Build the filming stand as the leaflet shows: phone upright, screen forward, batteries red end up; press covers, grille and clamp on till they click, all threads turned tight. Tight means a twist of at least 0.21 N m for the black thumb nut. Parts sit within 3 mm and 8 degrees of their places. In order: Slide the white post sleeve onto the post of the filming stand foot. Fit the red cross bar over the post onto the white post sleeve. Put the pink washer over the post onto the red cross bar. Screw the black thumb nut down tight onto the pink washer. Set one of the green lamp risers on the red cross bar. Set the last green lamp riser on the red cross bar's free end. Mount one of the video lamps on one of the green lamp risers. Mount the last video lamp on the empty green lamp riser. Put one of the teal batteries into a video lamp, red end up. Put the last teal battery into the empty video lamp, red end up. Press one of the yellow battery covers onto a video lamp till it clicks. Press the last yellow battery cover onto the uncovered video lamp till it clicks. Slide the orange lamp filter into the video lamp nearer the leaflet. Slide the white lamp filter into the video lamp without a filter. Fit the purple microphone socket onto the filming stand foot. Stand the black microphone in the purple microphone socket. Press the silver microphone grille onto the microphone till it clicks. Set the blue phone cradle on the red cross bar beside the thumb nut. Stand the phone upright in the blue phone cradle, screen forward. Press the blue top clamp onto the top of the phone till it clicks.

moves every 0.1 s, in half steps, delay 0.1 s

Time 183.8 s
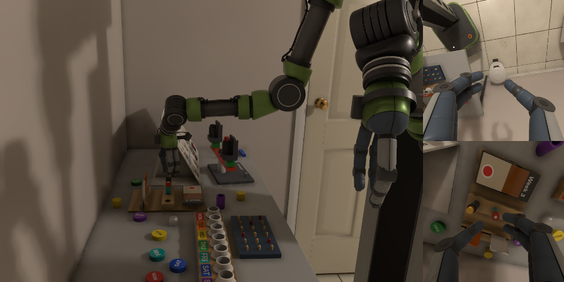C516 R464614555501600500550500413031t500475645i512523646m488524647e557541537 L558550377500600500483500401036t500527646i512474647m488474647e621544431

R500538498
R500536500
R504530501
R502522500
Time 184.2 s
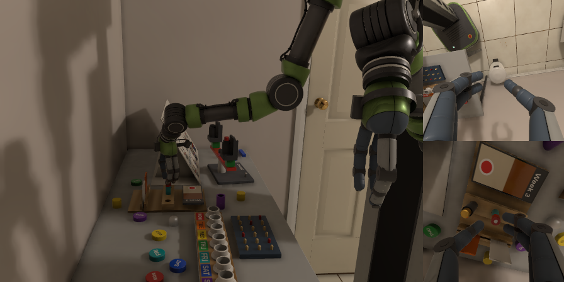C516 R463620554500600500550500413031t500475645i512523646m488524647e555540537 L558550377500600500483500401036t500527646i512474647m488474647e621544431

R502512500
hold
hold
hold
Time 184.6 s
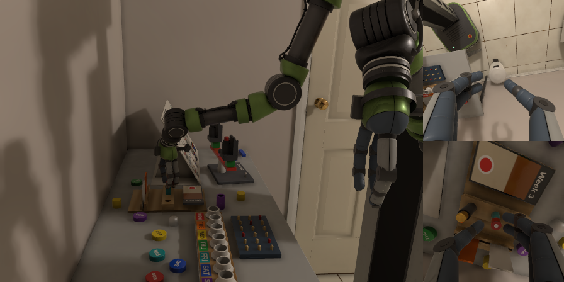C516 R463623554500600500550500413031t500475645i512523646m488524647e554540537 L558550377500600500483500401036t500527646i512474647m488474647e621544431

Rt500504500i500497500m500496500
Rt500505500i500496500m500495500
Rt500505500m500495500
Rt500505500i500496500m500495500
Rt500505500i500496500m500495500
Rt500505500i500496500m500495500
